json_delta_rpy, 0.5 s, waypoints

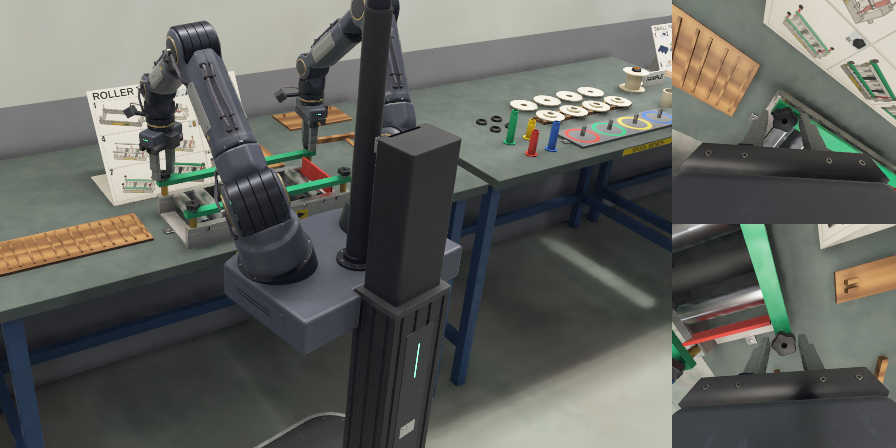R 487 -308 119, 0 0 -100, 94 -33 0, 40. L 561 110 119, 0 0 -100, 33 -94 0, 43. Base. Camera -981 1002 981, 62 -61 -49, -67 -74 6

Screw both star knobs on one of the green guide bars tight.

{"right": {"position": {"x": 0.0, "y": -0.9, "z": -0.9}, "rotation": {"roll": 0.0, "pitch": 0.0, "yaw": -12.0}, "grip": 0.26}, "left": {"position": {"x": -0.1, "y": 0.1, "z": -0.8}, "rotation": {"roll": 0.1, "pitch": 0.1, "yaw": -9.6}, "grip": 0.26}, "base": {"forward": 0.1, "left": 0.0, "turn_left": 0.0}}
